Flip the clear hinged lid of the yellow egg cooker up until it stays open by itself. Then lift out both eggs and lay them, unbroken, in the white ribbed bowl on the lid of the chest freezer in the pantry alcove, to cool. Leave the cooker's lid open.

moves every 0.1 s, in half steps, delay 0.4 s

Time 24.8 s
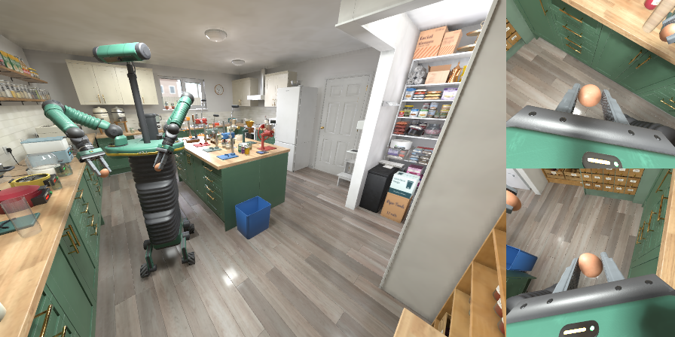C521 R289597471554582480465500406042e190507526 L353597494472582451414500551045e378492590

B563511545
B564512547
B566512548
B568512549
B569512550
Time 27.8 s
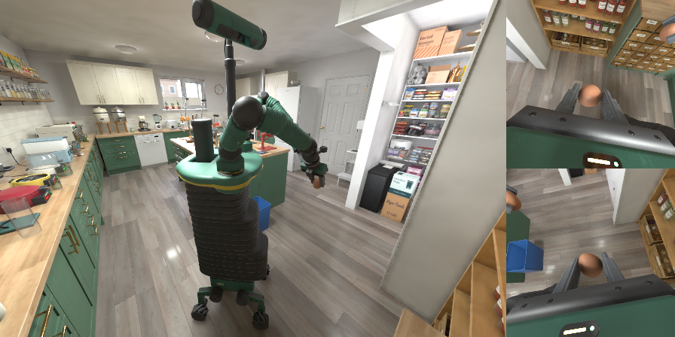C521 R589597446541582540570500429042e495507380 L594597514533582453418500443045e517492577

B550509536
B547508534
B545507532
B542507530
B539507528
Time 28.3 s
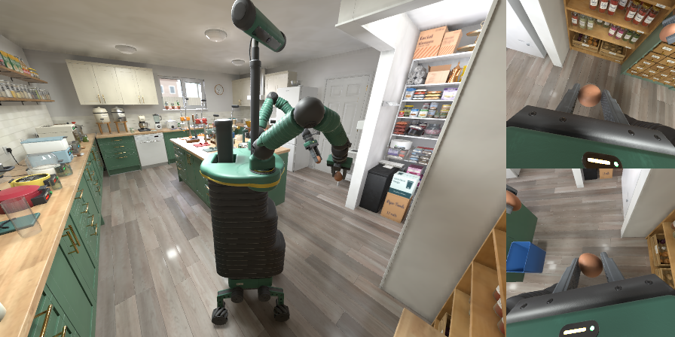C521 R625597469534582546580500440042e544507390 L620597537539582459427500431045e534492587

B535506526
B532505523
B529504521
B526504519
B523503516
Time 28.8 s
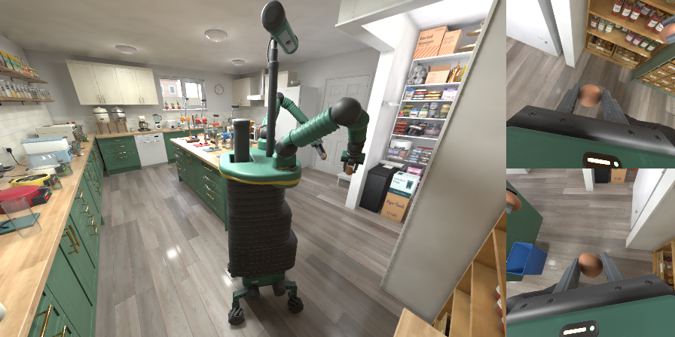C521 R652597492528582550587500451042e585507405 L638597559544582464437500423045e548492599

B520503513
B516502511
B512502509
B509501507
B505501504
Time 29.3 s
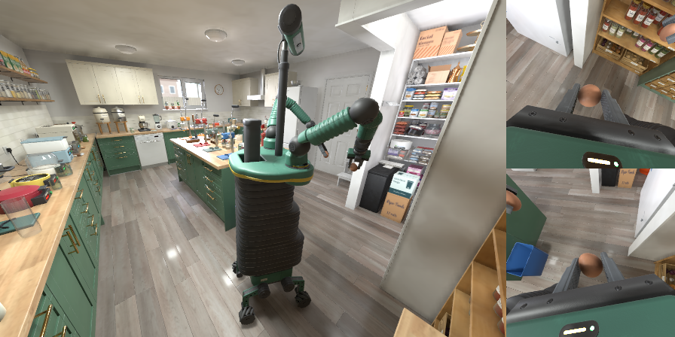C521 R664597504525582552590500456042e602507413 L647597570546582467442500419045e554492604

hold
hold
hold
hold
hold
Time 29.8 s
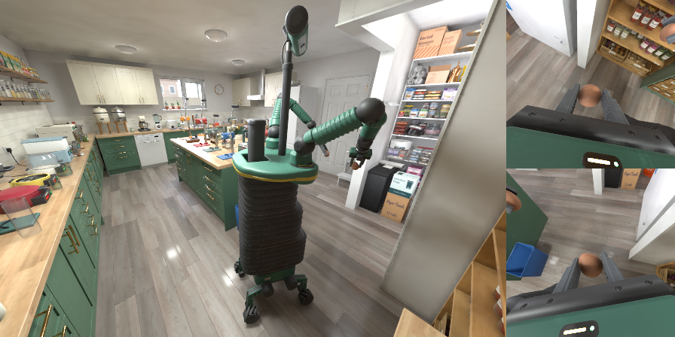C521 R669597510524582552591500459042e610507417 L650597575547582468444500417045e556492607

hold
B501501500
B504503499
B507505498
B511508497
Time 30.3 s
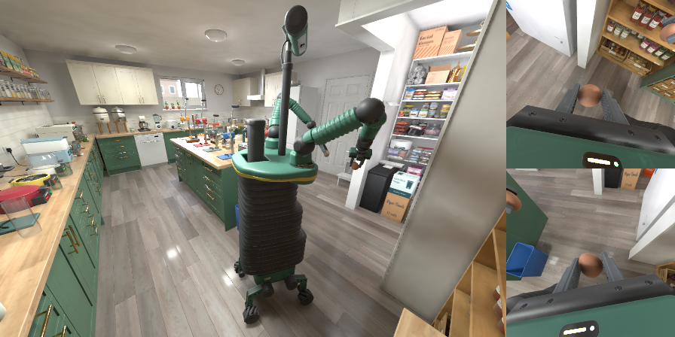C521 R668597510524582552591500459042e610507417 L649597575547582468444500417045e556492607

B515510496
B519513495
B522516495
B526518494
B529520492
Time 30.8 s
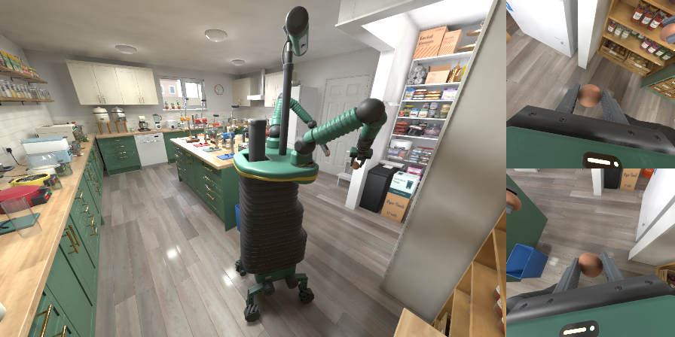C521 R671597512524582552591500458042e612507420 L652596577547582468443501418045e559492610

B532522492
B535525491
B538527490
B541529489
B544530489
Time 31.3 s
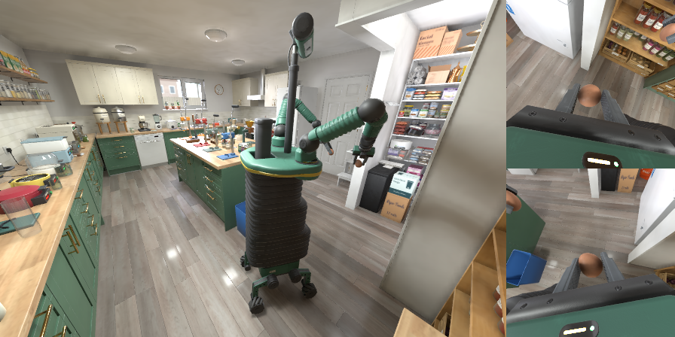C521 R682597522525582552590500456042e620507430 L665597588546582467441500419045e571492622

B547532489
B549534488
B551536487
B553537486
B555538486
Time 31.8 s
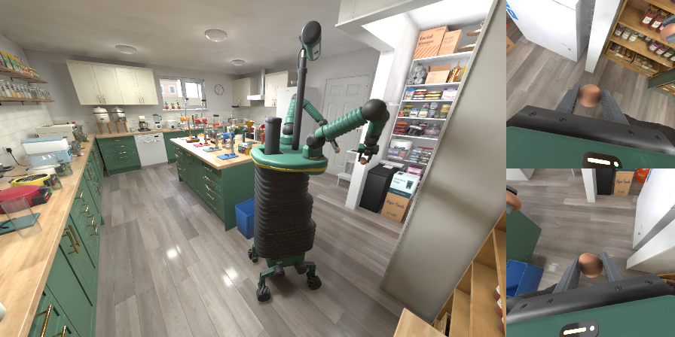C521 R700597537527582551588500452042e634507447 L685597604545582465438500421045e593492640

B556539486
B558540485
B559541485
B560541485
B561542485
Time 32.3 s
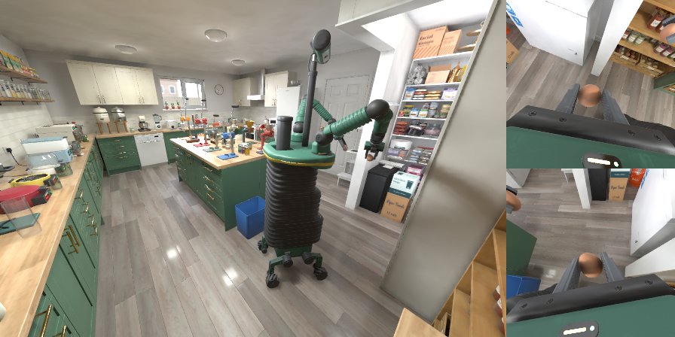C521 R724597556530582549585500448042e653507469 L713597623543582463434500425045e621492664

B561542484
B561543484
B562543484
B562542485
B561542485
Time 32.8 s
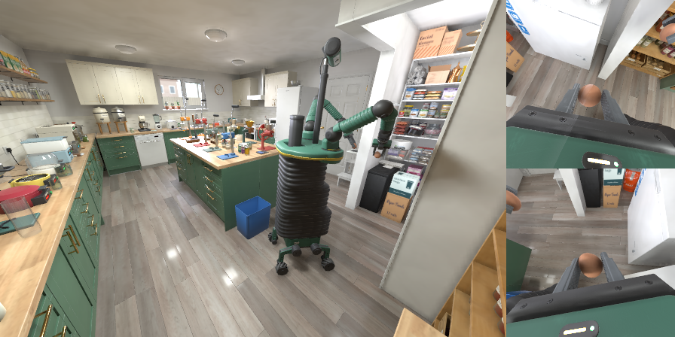C521 R752597575533582547582500443042e676507492 L745597643541582460430500429045e656492689

B560542485
B559541485
B558540485
B557539485
B556538486
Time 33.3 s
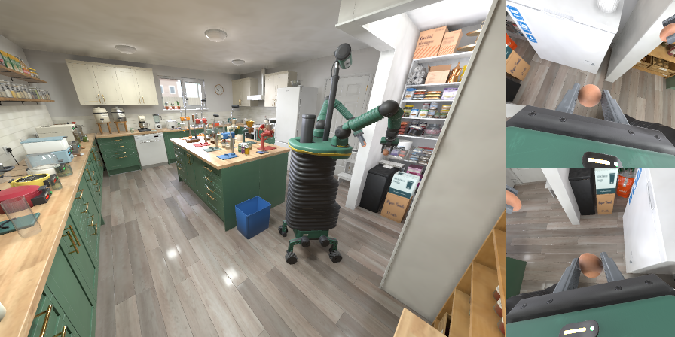C521 R783597594535582545579500438042e701507515 L780597662538582458426500433045e693492713

B554537486
B552536487
B549535488
B547533488
B545531488
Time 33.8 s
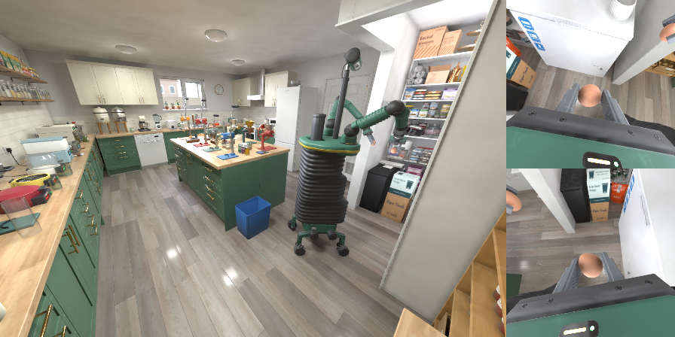C521 R812597609538582543575500434042e726507535 L812597677536582456422500437045e729492733

B542529489
B539528490
B536526491
B534523492
B530521492
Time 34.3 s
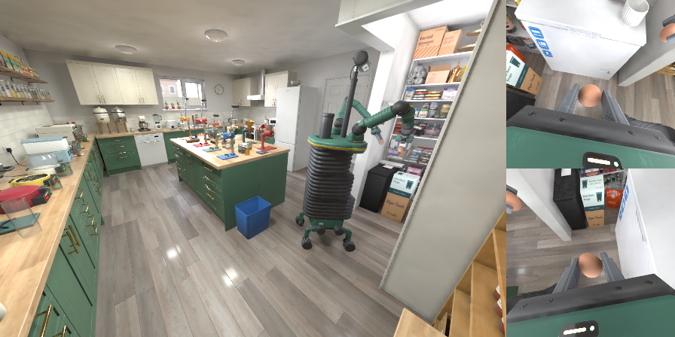C521 R837597621540582541572500431042e749507551 L841597689534582454419500441045e761492749

B527519493
B523517494
B520514495
B516511496
B513508497
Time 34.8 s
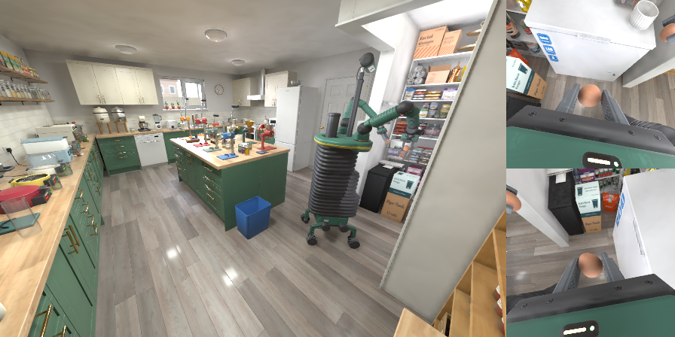C521 R856597629541582540569500428042e768507564 L863597697532582453417500444045e788492761

B509506498
B505504498
hold
hold
hold
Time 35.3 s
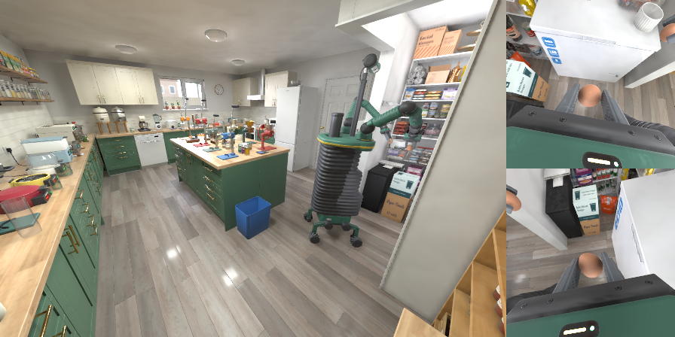C521 R864597632542582539568500427042e775507568 L872597700531582452417500445045e798492765

B502501497
B507504489
B513507480
B519510471
B525513462
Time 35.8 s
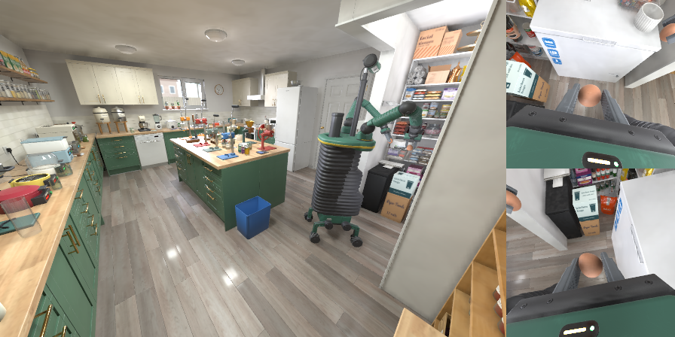C521 R864597632542582539568500427042e775507569 L872597699532582452416500445045e798492765

B531516453
B536518445
B540519438
B544521433
B547522428
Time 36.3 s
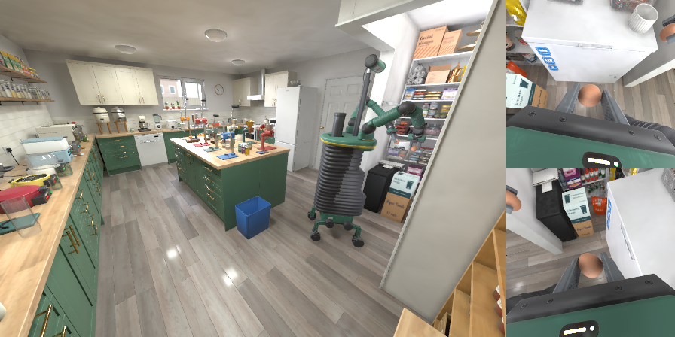C521 R869597623546582535560500420042e774507569 L883597689526582449411500454045e815492763

B550523424
B552524422
B553525420
B553524420
B552524421
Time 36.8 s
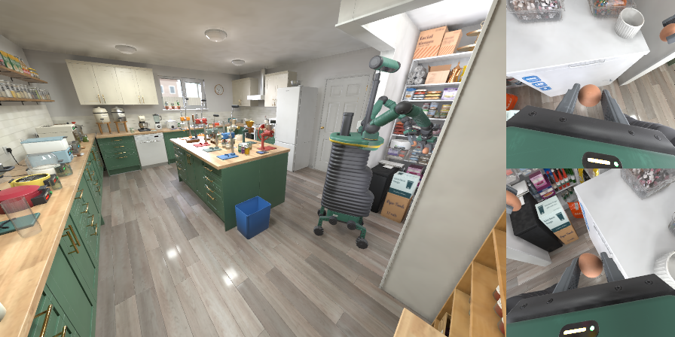C521 R876597601553582522538500408042e771507572 L907597661513582444402500478045e856492750

B551524422
B549523425
B546521430
B542520436
B538518442
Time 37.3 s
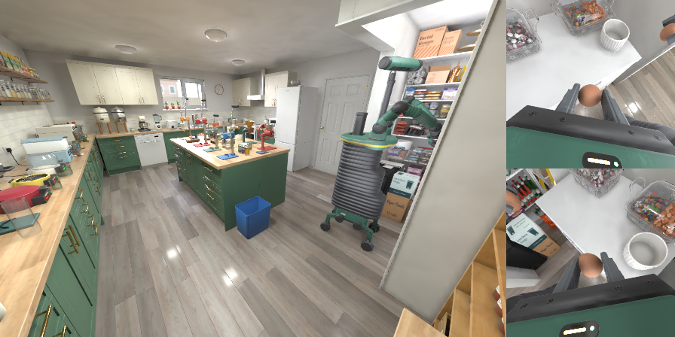C521 R878597572557582505509500400042e768507576 L925597621495582443400500508045e903492721

B533516449
B527514457
B522512466
B516508475
B510505485
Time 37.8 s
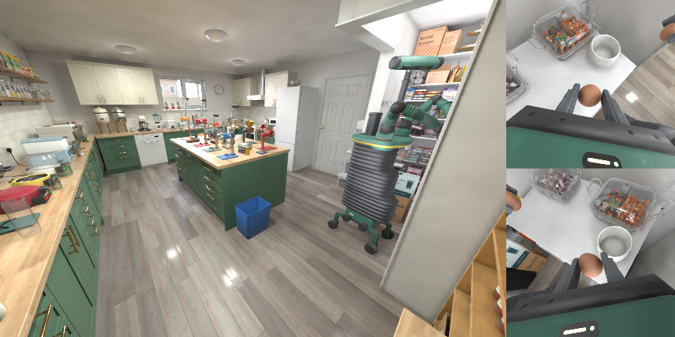C521 R872597549557582491484500401042e766507580 L930597584482582446405500532045e934492685

B504502494
hold
hold
hold
hold
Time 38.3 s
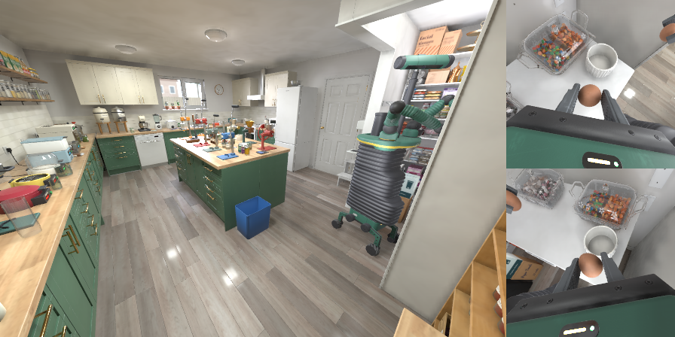C521 R868597540555582485474500403042e766507582 L929597569476582448409500542045e945492667

hold
hold
hold
hold
R512508496500498502500
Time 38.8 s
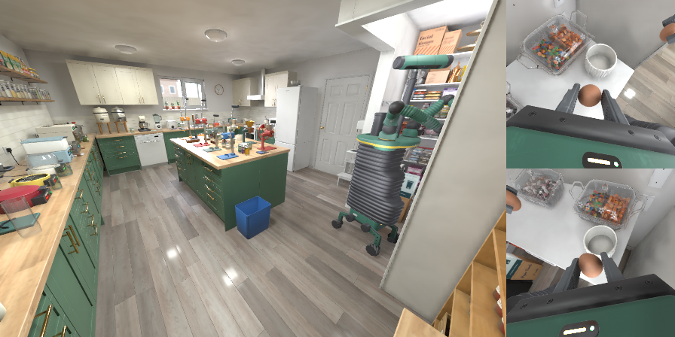C521 R867597540555582485474500403042e766507582 L928597570476582448409500542045e945492667

R526524485501498506500
R546542472502496510500
R561554463502496514500
R568564460503494516500
R572566459503494516500
